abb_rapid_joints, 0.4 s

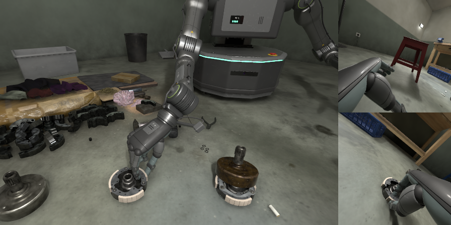R joints 53 13 27 -29 -52 67, 876 -404 25, 12 -14 -98, 68 -71 18, 3, tips 18 42 148, 18 72 149, 8 53 75, -12 51 67, -26 49 61. L joints -23 46 116 24 -7 77, 492 444 161, 63 -62 -46, -77 -56 -31, 114, tips 18 13 147, 25 -124 148, 5 -124 149, -15 -125 145, -33 -123 122. Torso joints 17. Camera 1248 -295 432, -88 -9 -47, -11 99 2
T_ROB_R: MoveAbsJ [52.6,12.7,27.3,-29.2,-52.2,66.6], vmax, fine, tool0;
T_ROB_R: g_MoveTo 3.2;
T_ROB_R: Set_thumb [17.5,41.7,147.6];
T_ROB_R: Set_index [18.3,72.5,149.3];
T_ROB_R: Set_middle [7.9,53.1,74.7];
T_ROB_R: Set_ring [-12.0,50.6,67.2];
T_ROB_R: Set_little [-26.1,49.4,60.9];
T_ROB_L: MoveAbsJ [-23.2,46.2,116.0,24.1,-7.3,77.1], vmax, fine, tool0;
T_ROB_L: g_MoveTo 114.2;
T_ROB_L: Set_thumb [17.9,12.6,147.0];
T_ROB_L: Set_index [25.1,-124.1,148.4];
T_ROB_L: Set_middle [4.8,-124.5,149.1];
T_ROB_L: Set_ring [-14.9,-125.1,144.7];
T_ROB_L: Set_little [-33.3,-123.0,122.4];
Set_torso [17.2];

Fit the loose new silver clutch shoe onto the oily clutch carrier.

T_ROB_R: MoveAbsJ [54.7,12.3,22.3,-32.0,-50.9,70.9], vmax, fine, tool0;
T_ROB_R: g_MoveTo 0.0;
T_ROB_R: Set_thumb [22.8,81.4,128.3];
T_ROB_R: Set_index [27.3,29.7,127.5];
T_ROB_R: Set_middle [7.9,53.1,74.6];
T_ROB_R: Set_ring [-12.1,50.8,67.1];
T_ROB_R: Set_little [-25.6,49.4,60.9];
